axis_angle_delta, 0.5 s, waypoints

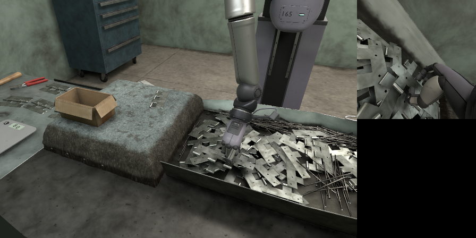R 514 -80 35, 0 0 -100, 98 -17 0, 13, tips 14 21 91, 15 55 91, 5 38 53, -8 36 47. Camera 1054 -22 518, -77 -33 -55, -39 92 0

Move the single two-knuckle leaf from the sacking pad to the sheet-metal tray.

position: 0.0 0.1 -0.7; rotation: 0.25 -0.96 0.16 0.1; gripper: 2.1; thumb: -0.1 -0.6 0.0; index: -0.1 0.7 0.0; middle: 0.0 -0.1 0.4; ring: 0.0 -0.1 0.4
